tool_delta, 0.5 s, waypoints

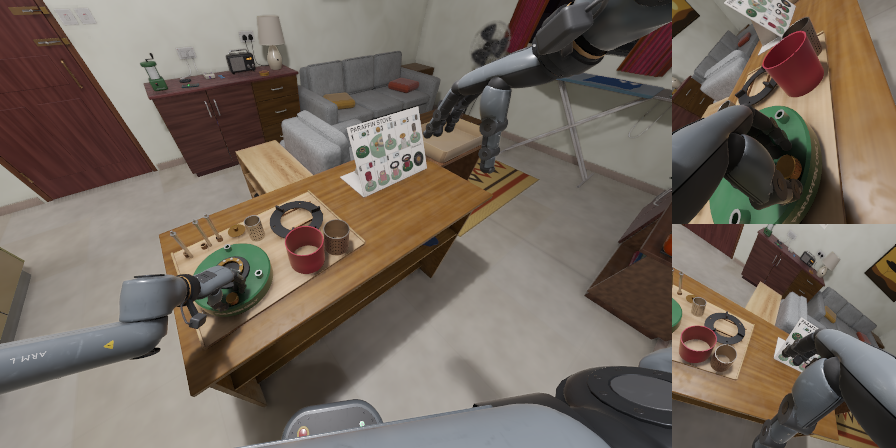R 195 174 336, 0 100 0, -36 0 93, 96, tips 17 -13 122, 29 106 123, 6 107 125, -18 107 121. L -281 573 270, 0 100 0, -38 -1 -93, 38, tips 16 -19 123, 26 -74 125, 6 -74 125, -13 -41 67. Camera 659, 0 73 68, 100 0 0

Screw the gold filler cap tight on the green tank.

R500500500 L499499501500501384501t500500500i500500500m500500500r500500500
